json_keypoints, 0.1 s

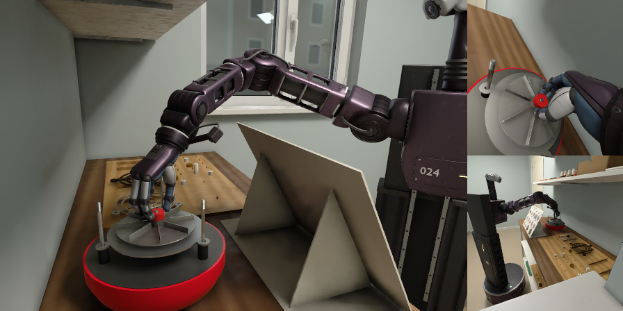R 511 -466 139, 2 5 -100, 99 -17 1, 27, tips 13 20 105, 21 60 105, 5 61 106, -9 34 56, -18 32 50. Base. Camera 892 -107 375, -85 -46 -25, -48 88 2
{"arm": {"points": [509.0, -472.0, 258.5, 487.5, -461.8, 138.5, 534.3, -469.8, 138.8], "thumb": [12.9, 20.3, 104.7], "index": [20.6, 59.8, 105.4], "middle": [5.4, 60.9, 105.7], "ring": [-8.6, 33.9, 55.8], "little": [-18.3, 32.5, 49.6]}, "base": [0.0, 0.0, 0.000]}

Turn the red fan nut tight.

{"arm": {"points": [517.8, -485.5, 257.6, 497.3, -475.5, 137.7, 541.3, -483.1, 137.8], "thumb": [12.8, 20.2, 104.4], "index": [19.7, 58.1, 105.4], "middle": [5.2, 58.4, 105.3], "ring": [-8.6, 33.9, 55.9], "little": [-17.8, 32.5, 48.8]}, "base": [-0.1, -0.1, -0.001]}
